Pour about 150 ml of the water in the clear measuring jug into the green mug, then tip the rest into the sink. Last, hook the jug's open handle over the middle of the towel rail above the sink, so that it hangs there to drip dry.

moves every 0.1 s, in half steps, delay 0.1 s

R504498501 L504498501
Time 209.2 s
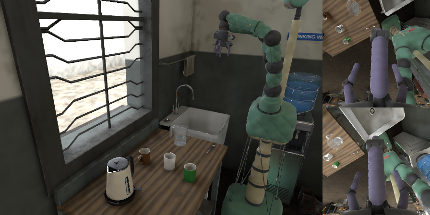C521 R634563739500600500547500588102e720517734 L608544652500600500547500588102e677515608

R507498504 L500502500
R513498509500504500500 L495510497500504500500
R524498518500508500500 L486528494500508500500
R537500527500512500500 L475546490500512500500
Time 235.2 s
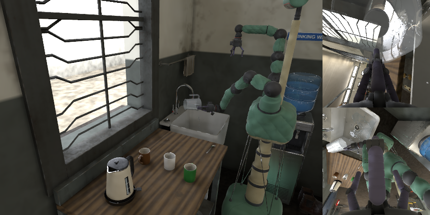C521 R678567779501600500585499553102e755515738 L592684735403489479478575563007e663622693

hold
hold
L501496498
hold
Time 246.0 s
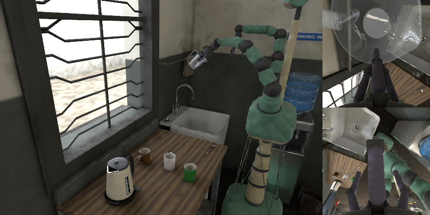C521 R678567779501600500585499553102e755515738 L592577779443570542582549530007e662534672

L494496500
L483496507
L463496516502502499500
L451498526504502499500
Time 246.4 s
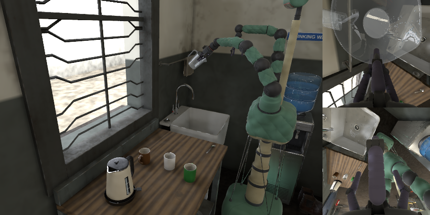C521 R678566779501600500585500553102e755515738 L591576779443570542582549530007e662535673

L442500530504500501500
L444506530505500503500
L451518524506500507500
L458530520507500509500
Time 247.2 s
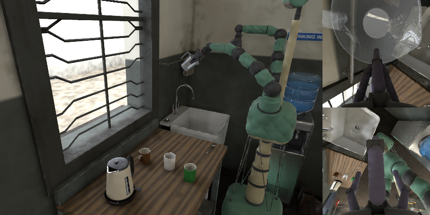C521 R678566779501600500585500553102e756515738 L574586789439565545579552532007e654549684

L456556522508500512500
L460548519507500511500
L467538515507500511500
L472530512507500509500
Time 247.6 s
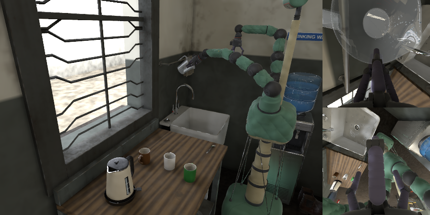C521 R678567779501600500585499553102e755515738 L566596794435560547576555534007e651558688

L479524508
L483520505505500505500
L488514503
L494508500503500503500
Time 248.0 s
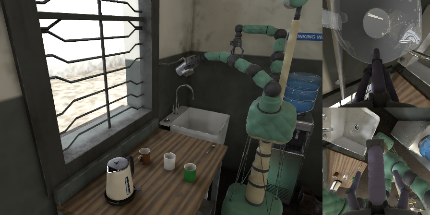C521 R678567779501600500585499553102e756515738 L562601796433556549574557536007e649564691

hold
L501496496
hold
hold
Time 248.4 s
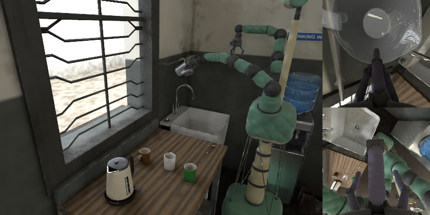C521 R678567779501600500585499553102e756515738 L561602796433555549573558536007e649566691

hold
hold
hold
hold
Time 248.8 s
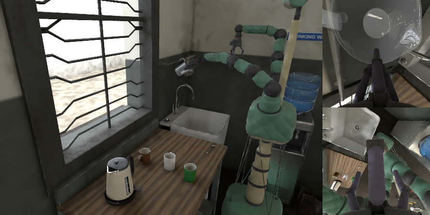C521 R678567779501600500585499553102e756515738 L561602797433555549573558536007e648566692

hold
L503496495
hold
hold
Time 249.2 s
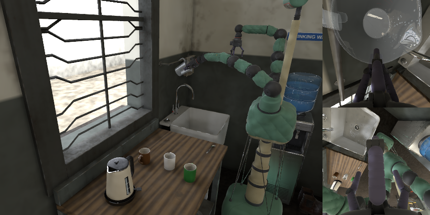C521 R678567779501600500585499553102e756515738 L561602797433555549573558536007e649566692

hold
hold
hold
hold
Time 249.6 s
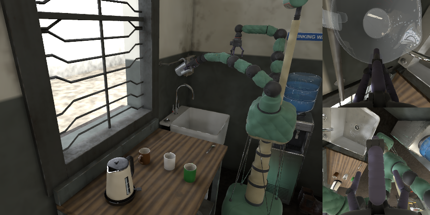C521 R678567779501600500585499553102e756515738 L561602797433555549573558536007e649566692

hold
hold
hold
hold
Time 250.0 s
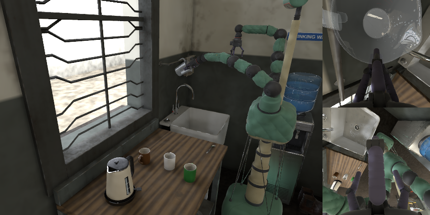C521 R678567779501600500585499553102e756515738 L561602797433555549573558536007e649566692

hold
hold
hold
hold
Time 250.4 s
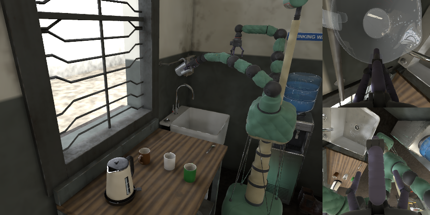C521 R678567779501600500585499553102e756515738 L561602797433555549573558536007e649566692

hold
hold
hold
hold
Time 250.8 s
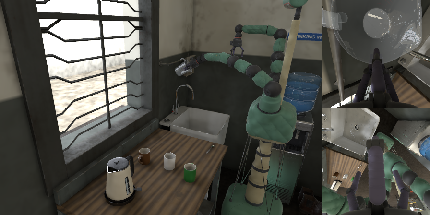C521 R678567779501600500585499553102e756515738 L561602797433555549573558536007e649566692

hold
hold
hold
L503496495500500500529
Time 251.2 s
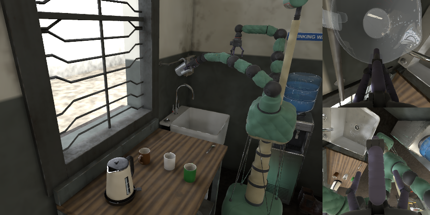C521 R678567779501600500585499553102e756515738 L561602797433555549573558536007e649566692

hold
hold
hold
hold
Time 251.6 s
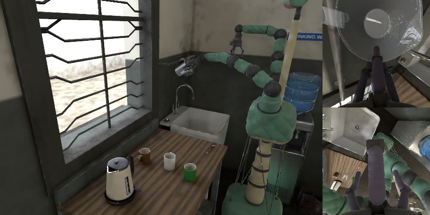C521 R678567779501600500585499553102e756515738 L561602797433555549573558536027e649566692

hold
L503496495
L508492492
L515486488
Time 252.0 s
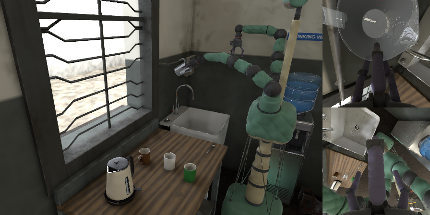C521 R678567779501600500585499553102e755515738 L561602797433555549573558536036e649566692

L525478479
L534470472
L544462465
L553456458500500500519
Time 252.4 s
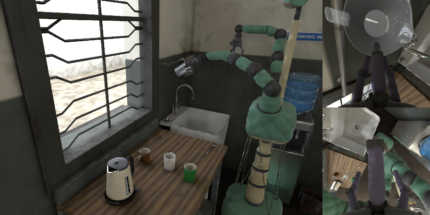C521 R678567779501600500585500553102e755515738 L565599794433555549573558536036e650560688

L561448452
L568442446500500500537
L570440445
L567446448499500498540
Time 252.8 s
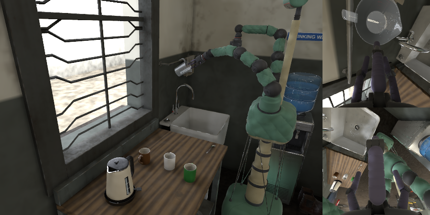C521 R678567779501600500585500553102e755515738 L575590786432555549573558536050e655548679

L551456459499500498534
L536470471
hold
L508494492
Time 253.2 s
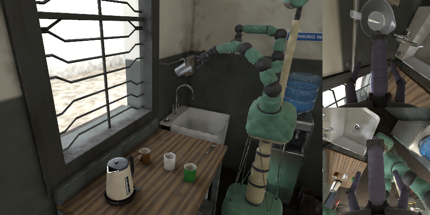C521 R678566778501600500585500553102e755515738 L584583780433555549573558536092e660538671

L503496495
hold
hold
hold
